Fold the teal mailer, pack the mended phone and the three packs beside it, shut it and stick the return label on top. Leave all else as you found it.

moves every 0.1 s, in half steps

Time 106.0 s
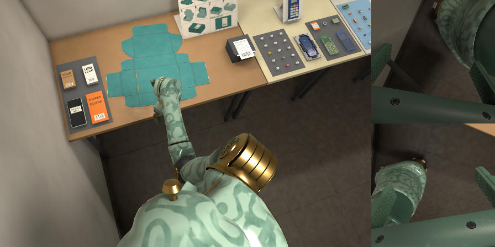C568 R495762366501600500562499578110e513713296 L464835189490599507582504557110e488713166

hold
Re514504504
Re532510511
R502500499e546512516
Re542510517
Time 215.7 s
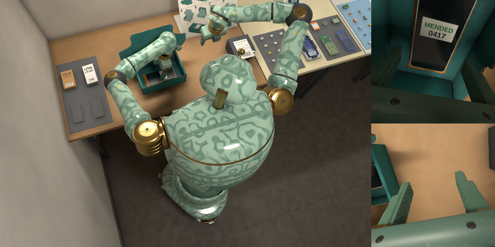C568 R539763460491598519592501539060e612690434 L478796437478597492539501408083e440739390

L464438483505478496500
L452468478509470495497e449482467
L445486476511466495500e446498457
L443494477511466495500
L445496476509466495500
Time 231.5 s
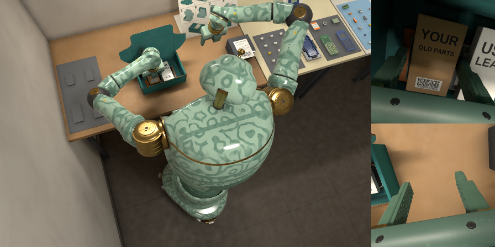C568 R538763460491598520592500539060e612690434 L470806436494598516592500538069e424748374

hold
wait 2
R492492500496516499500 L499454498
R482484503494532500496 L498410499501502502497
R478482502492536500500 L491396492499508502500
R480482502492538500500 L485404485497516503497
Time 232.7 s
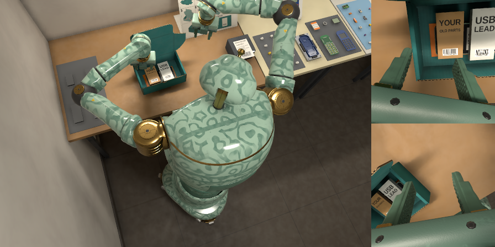C568 R530756461499599510599502485052e598688435 L461776429494599516600505506057e415730368

R478482504492536502496 L467464474495536506496
R478482504492536502500 L467464474495536506500
R478484504494538500500 L468464476495536504497
R476486505494538500500 L470464482496536501500
R474488505494536502497 L472468489496536501500e490498480
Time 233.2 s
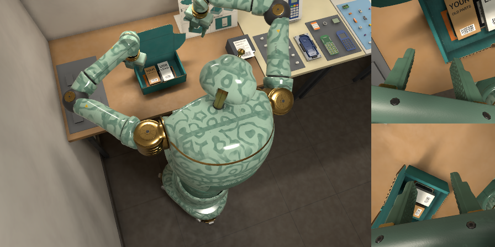C568 R523752463501600503587501451048e590687435 L453766423496599514596508472050e410726360

R473492508496536501500 L472468496496536499500e494500487
R474494510496536501500 L473470501497536497495
R472498512498538501500 L473472508497536497500
R468502513500538500497 L476472511496534495500
R467506516500538500500 L477472515496536493500
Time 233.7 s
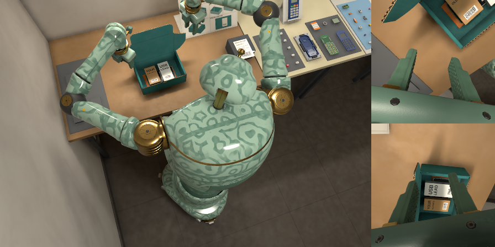C568 R515751466501600499564499424042e580690435 L445758424504599511581503441045e409726358

R467506516500536500500 L478474517498534492496
R467508516500536500500 L478476519498534492500
R469506515502534499500 L478478523500534492500
R480504510502522501500 L479484535502536491500
L482492547505534490500
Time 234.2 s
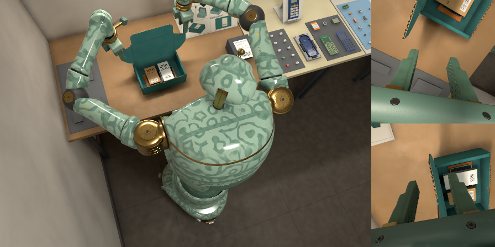C568 R508753470501600499539498408042e570694434 L439752429514599506559497419041e412725363

L488502558511532488500
L490506559513528488500
L494506537508516493500
L498502513
L500500500
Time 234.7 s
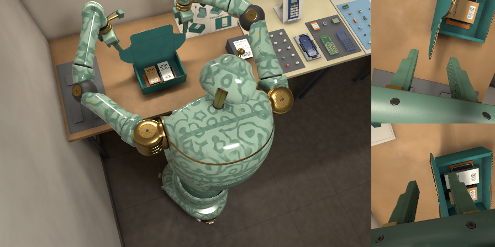C568 R507753470501600499539499408042e570694434 L436753442525597509538498408041e417728371

hold
hold
hold
R501532498500500500490 L502532499500500500491e501528498
R501564498500500500478 L499562498502500499479e502552493
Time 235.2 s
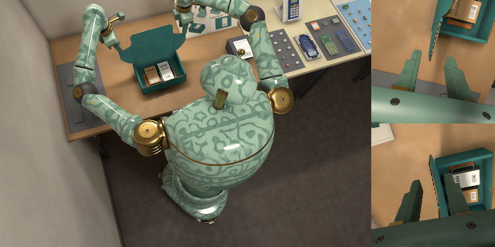C568 R508758470501600499539499408020e570695435 L437758441524597509539499408021e417731371

R499568498 L500566500
R499550498 L500552500
R501526498 L501528498
hold
hold
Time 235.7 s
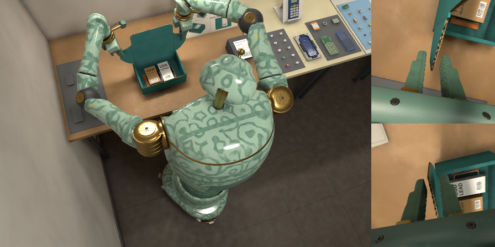C568 R508767470501600499539499408020e571701437 L436767442525596510539499408020e417739369

R500498500500502500480 L499498498500502500480
hold
L500498500500500500500
R501500498
R501500498502502499500 L501498498500496500500
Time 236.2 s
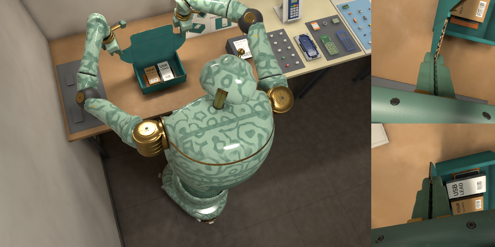C568 R507767470500600499537499407002e571701437 L436767442525596509538499408002e417739369

R502500493502514499500 L504498493500484500500
R504500486500528500500 L507498488500470500500
R506500484500536500500 L509498487498464501500
R503500482499538498500 L509498487498464501500
R501500483499538498500 L509498487498462501500
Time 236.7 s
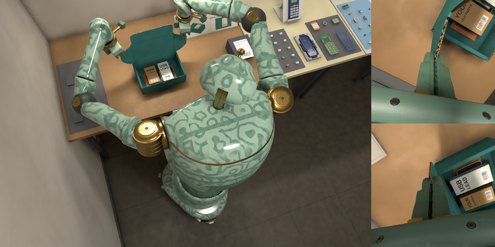C568 R508767467500600500510500400002e573699437 L438767439520597516563500423002e414739364

R501500483499536498500 L511498487498462501500
R501500483499536498500 L511498488498464501500
R499500484499538498500 L512498490498464501500
R499500484499536498500 L512498490498464501500
R497500484499536498500 L514498490498462501500e496498495
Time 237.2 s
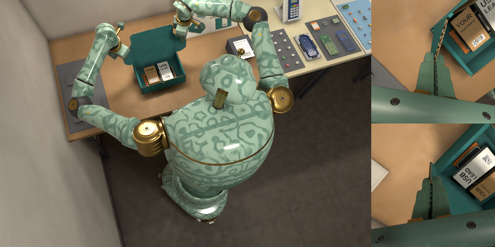C568 R508767463500600500475500403002e574698437 L441767436513597522586500449002e412738360

R497500484499538498500 L514498492498462501500
R496500485499538498500 L513498494499462498500
R496500485499536498500 L513498494498464499500
R494500485499536498500 L513498494498464501500
R492500486500538500500 L513498496500462500500
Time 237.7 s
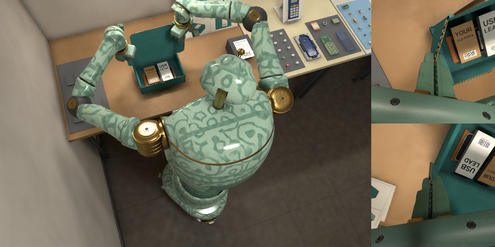C568 R506767459501600500443500418002e574698437 L445767435505597525598500482002e411736360

R492500488500538500500 L513498496500462500500
R492500488499538498500 L514498498499462498500
R490500488499536498500 L514498498499464498500
R491500490500536500500 L515498500500462500500
R491500490500538500500 L515498500500462500500
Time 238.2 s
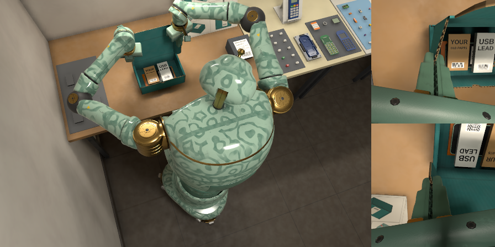C568 R503767456501600500419500442002e572698436 L449767435495597525599500517002e412733363

R489500491499538498500 L513498502500462500500
R488500493499538498500 L513498502499462498500
R488500493500538500500 L512498505499462498500
R488500493500538500500 L512498505500462500500
R488500495500538500500 L512498505500462500500e515488525
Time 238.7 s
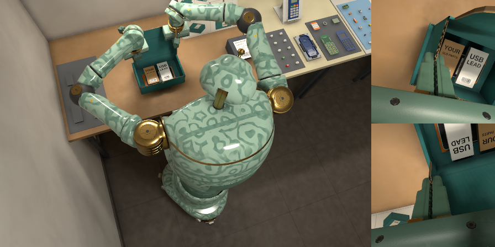C568 R500767454501600499403500474002e568698435 L453767436487597522587500549002e415728368

R491500498500534500523 L508498506500466500523
R504500505500512500500 L494498502500486500500
R513500509500490500528 L484500496499508498525
R518498511500482500500 L479498493499518498500
R517496510500484500522 L479498493500516500522
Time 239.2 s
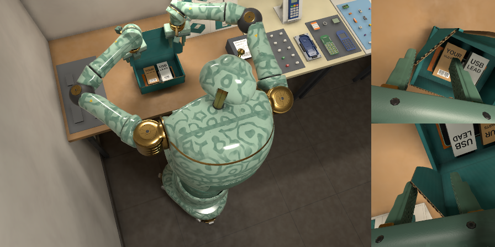C568 R502767456501600499403501475062e569699436 L450767436487597521586500551062e415728368

R517496508500486500500 L484496494502514499500
R517496508500488500500 L486498496500514500500
R510498505500492500500 L491498496
R504498501
hold
hold
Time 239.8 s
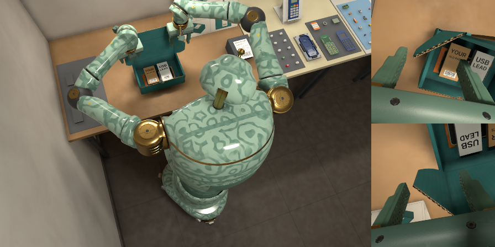C568 R504766457501600499405501468070e572698436 L447767435489597522589500545070e413729365

hold
hold
R507458494502488501500 L500458500498508499500
R514422490502474501503 L502418501493514498489
R528430496502466501500 L528410509488512495500
R537460506500464500504 L553426518483508492478
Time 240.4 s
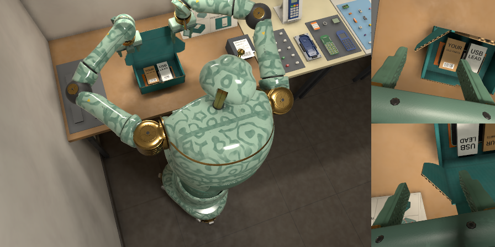C568 R507755456500600501411501454070e576691435 L449753436492598518592500538070e415720369

R540476516500464500500 L566434527481506493500
R540482516500464500506 L569438528481504493470
R539480514500464500500 L566442535484502494500e572450562
R541480513499464498500 L561450547488502495500
R542482515499464498500 L547474563493502496500
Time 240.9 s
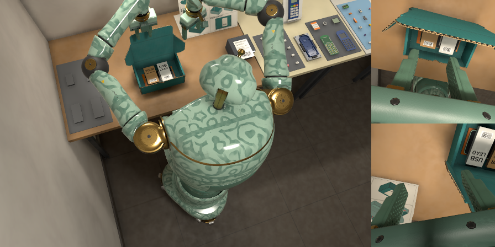C568 R518749461500600501433501426076e586688435 L467737446499600503594500535040e433705385

R540482516500462500504 L528498569
R539480514500462500500 L513520546
R537482512502466499500 L504532515
R521488507502480499500 L498524501
L498508499
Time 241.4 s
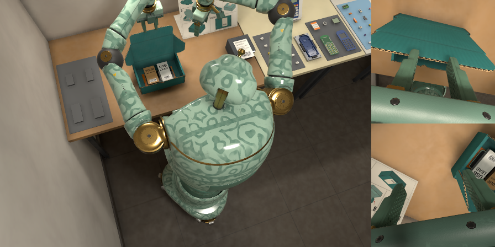C568 R527745464499600502457501410080e594685434 L471740456500600501594500534040e443707392

R500500500499500498500 L498508501
hold
hold
R498498499500484500503 L500512485
R496496499500468500506 L505514474
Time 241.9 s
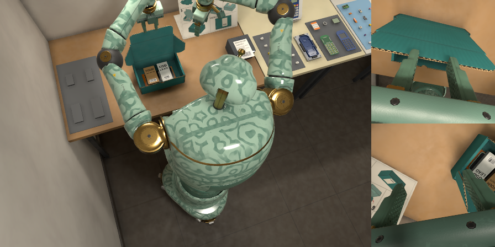C568 R528745464500600501462501407083e594685434 L471740455499600502594500534040e442707392

R494496500500462500500 L507518467
R494496500500460500503 L506522465
R496496501500462500500 L505528467
R494496502500462500503 L504534472496500499500
R492496502500462500500 L502542477
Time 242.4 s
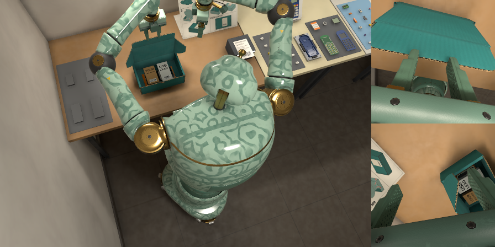C568 R527744464500600502494502400092e593685434 L474741446499600502594500535040e436706388

R490498503499462498503 L501548481
R490498503500462500500 L498554486e485542498
R492496500500462500500 L498550486
R491496498501462502500 L498552494
R489498499501464502503 L495552506
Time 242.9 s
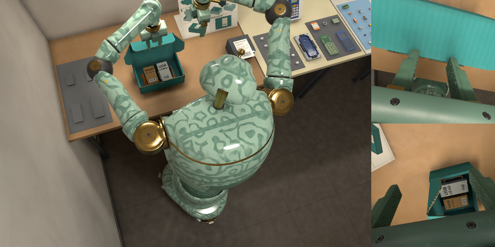C568 R524743464499600501534502406095e591685434 L476754442500600501594500535040e432715387

R487500499501466502500 L490548517
R485500500501466502500 L488540524
R485500500501472502500 L488536524
R485502500499478504500 L489534520
R485502500499482504500 L492526515
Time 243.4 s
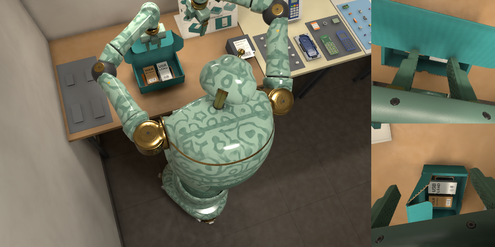C568 R521743464496600501559503420098e589686435 L473764448500600500594500534040e434722389

R485502500499484504497 L496512507
R485502498499484504500 L502472487
R485502498501486504500 L506432469500498500507
R485502498501488502500 L493414462500488500500
R487502499499488502500 L473418464500476500509e472440469
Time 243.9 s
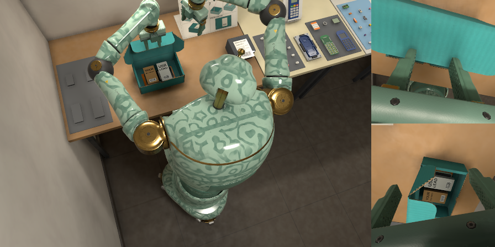C568 R517744464493600500570504429095e586688435 L473753444500600501592500538047e432714386

R487502499499488504500 L455438475499470496500e472458469
R485502500499486504497 L444460487498468492510e470478467
R485502500499486504500 L439484499499468488500
R485502498501488504500 L436502508498468486509
R487502498501488504500 L433510513497468484500
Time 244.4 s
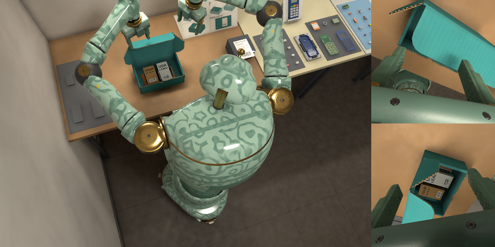C568 R513745464490599498578507438092e584689436 L458745441508600500577494563075e424709378

R487502499499486502500 L433512513499468484510
R487502499499486502500 L435512513500470485500
R485502500499488504500 L439512511500472485500
R487502499499488504497 L462506507500482492500
R487502499499486504500 L488502501
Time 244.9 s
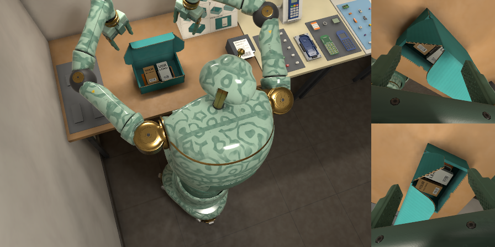C568 R509746465487599495585509448089e582691436 L442748445521598503557485581085e420713374

R487502499501486504500
R487502499501488504500
R487502498499486504500
R487502498499486502500
R487502499499488502497
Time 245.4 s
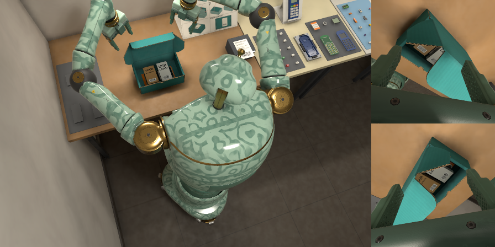C568 R505747465485599493591511460089e579693436 L442748445520598503557486581085e420713374

R487502499499488504500
R487502498499486504500
R487502498501486504500
R485502498501488504500
R487502499499488504500
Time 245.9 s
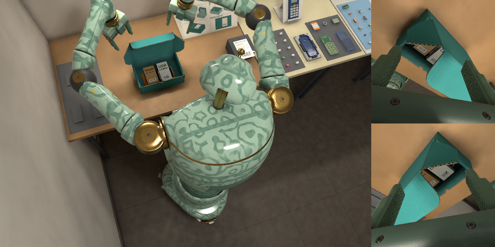C568 R501748464482598491595514471086e576695436 L442748445520598503557486581085e420713374

R494500500
hold
hold
hold
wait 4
R496532509499500496500 L496532507498500501500
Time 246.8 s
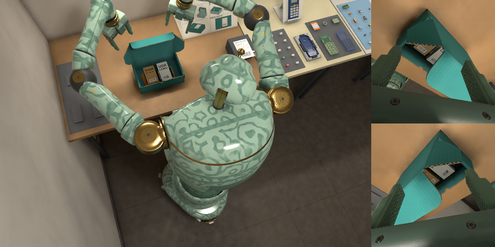C568 R500748465482598489595515474086e575696436 L442748445520598503557486581085e420713374

R495568518498498494500 L494566516497500503500
R495590512 L498588513497502503500
R493586498502498499500 L509584504498504501500
R479554479499492502500 L530554497501508496500
R462516469494486508500 L548516501501512489500
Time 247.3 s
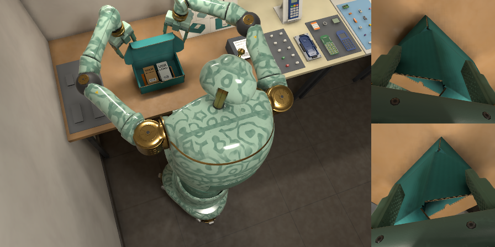C568 R496767464483598486597513479086e570707438 L446767447521598500561487578085e421723377

R451500468487486514500 L557500504498514480500
R450498471483488520500 L559498508499512473500
R468498482487494514500 L537498506499506482500
L515498502
R499498496499500502500
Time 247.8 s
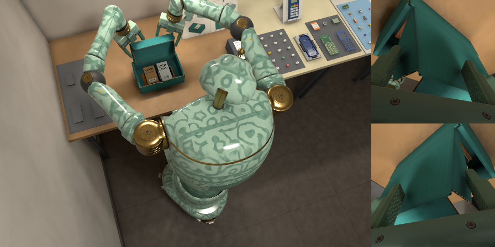C568 R488767460475594476596521484086e565711437 L455767448534594497564479574085e424726380

hold
R501500496501500502500 L503498495502502499500
R507508479510496505500 L508506479513504501500e475522472
R514516461520492511500 L516514460523506502500
R515522452523492516500e575490520 L520520453528508502500
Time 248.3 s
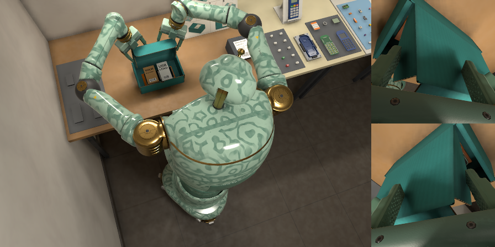C568 R490769454470594484595528490086e573710439 L457769443533594507567471569085e419730373

R514526454523492516500 L518526455528508502500
R512532457523492514500 L517534458526508505500
R512538461522492512500 L514538463524510505500
R511542468522490512500 L514542469524510505500
R509542472520490511500 L511542474524510503500
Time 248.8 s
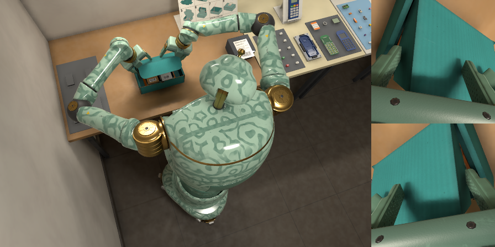C568 R493779444458591502591541506086e586710442 L461779433530591528574459554085e411739357

R505526482512494507500 L508526483515506502500
L503508495
R501500498
hold
L502500499
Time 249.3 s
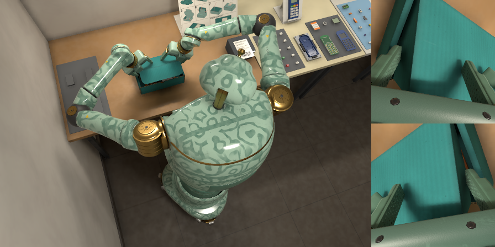C568 R493781443456590505590543509086e587711442 L462781432530590531575458551085e410742353

R509500502500494494500 L495500497497504505525
R521498507505486482500 L486498494493514519500
R524496503502490479517 L483498492493516521500
R519494494492510486500
R513492488485524492522
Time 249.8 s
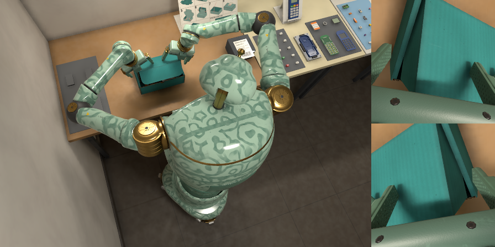C568 R498780443467595502594532507110e585708442 L459781431523594525583467546110e410740355

R509490489482530495500
R509490487482530495500
R509490487482530495500
R509488487482530497500
R509490487482530495500
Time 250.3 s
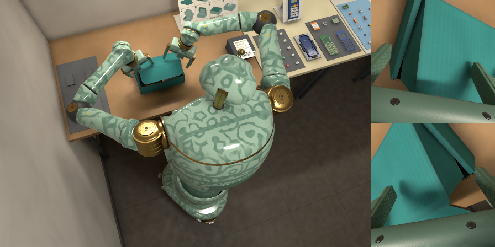C568 R500778439471596494593527475110e586707442 L459781431523594525583467546110e410740356

R507492488482530495500
R505492488484530494500
R504492491484532494500
R502494491484532494500
R499496490486530494500
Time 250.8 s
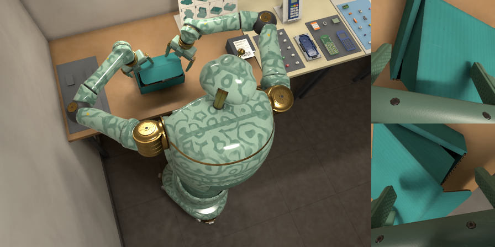C568 R501776437474596487582515445110e587708442 L459781431523594525583467546110e410740356

R497496490487530491500
R495498491487532491500 L499498498
R493500492487532491500
R491500492488532489500
R488500493490530488500
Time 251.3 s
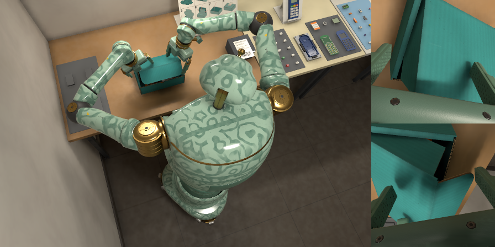C568 R499776435478596483563501422110e583708441 L459781431523594525583467546110e410740355

R486502496490530488500
R486504496490532488500
R485510498491532492500
R482520503494532495500
R484524509504526499490
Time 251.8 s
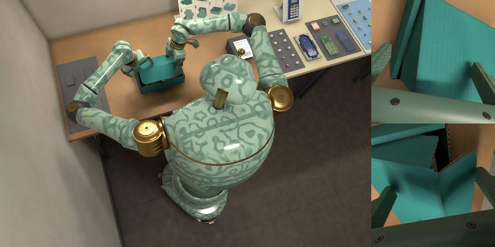C568 R495779435481597482537490408110e576710440 L459781431523594525583467546110e410740355

R491522511521514507500
R495516510528504511478
R495508512528500511500
R495504512519498507500
R498500507507498504500
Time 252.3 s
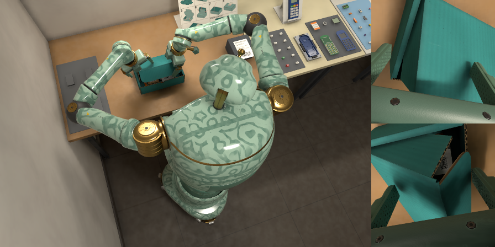C568 R493783438474596502534511407090e577709440 L459781431523594525583467546110e410740355

R499500504502500501500
R502500499500500500497
R502500499500500500490
R501500498500500500490
R501502498500500500490
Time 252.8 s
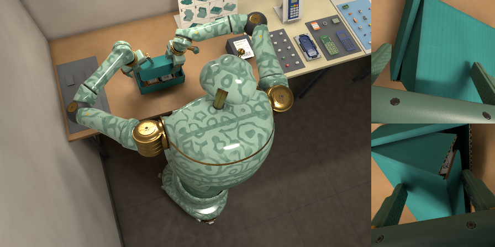C568 R493782438473596503534513407070e577708440 L459781431523594525583467546110e410740355

R501502498
hold
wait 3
R504514493511500503500 L504508491510498505500
R505524488521498508500 L505516482521498508500
R504524486516498506500e498496499 L503520482526498509500
